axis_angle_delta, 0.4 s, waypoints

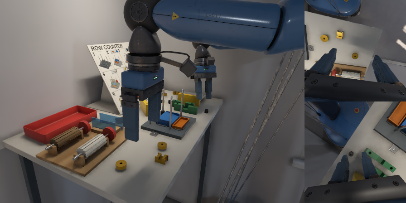R 304 -160 72, -20 21 -96, 71 70 1, 33. L 328 286 130, 0 0 -100, -3 100 0, 88. Base. Camera 129 626 326, 44 -83 -34, -88 -47 2

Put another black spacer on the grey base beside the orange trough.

right position: -1.0 -1.0 -0.9; rotation: -0.92 -0.36 0.13 0.3
left position: 0.0 0.0 0.0
base: 0.0 0.0 0.0
